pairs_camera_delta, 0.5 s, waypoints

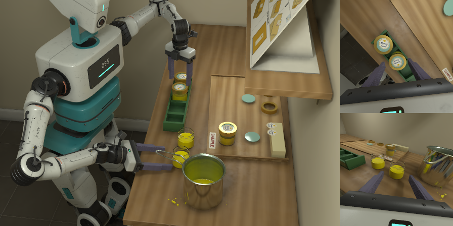R -18 172 1805, 91 10 41, 28 59 -76, 92. L 46 -150 2105, 1 79 61, 79 37 -49, 82. Base. Camera 1290, -1 -79 -61

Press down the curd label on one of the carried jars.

R: position x=+0 y=+0 z=+0 | L: position x=+12 y=-35 z=+52 rotation rx=+0.2 ry=-0.2 rz=+0.2 grip=-80 | base forward=+0 left=+0 turn_left=+0.0
